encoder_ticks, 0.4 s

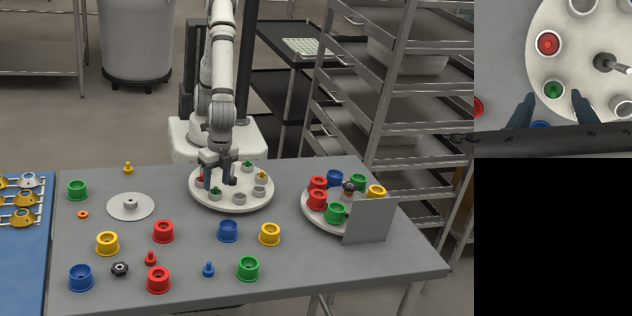R joints 7 12 123 0 45 -31, 467 -46 84, 0 0 -100, -41 91 0, 54. Torso joints 470. Base. Camera 1642 -316 912, -82 23 -52, 21 97 10
2122,2189,3445,2050,2559,1699,54,470,0,0,2048

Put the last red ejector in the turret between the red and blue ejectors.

2181,2249,3311,2050,2632,1672,54,470,0,0,2048
